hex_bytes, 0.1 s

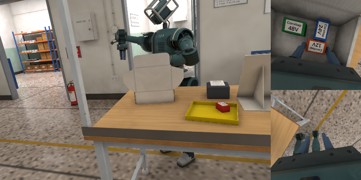R -127 182 1607, -7 100 -5, -54 1 84, 41. L 44 381 1170, -4 93 -37, -99 0 12, 67. Base. Camera 414, -3 28 96, 99 11 0

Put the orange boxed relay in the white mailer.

800800800800800800A04800800800800800800560800800800
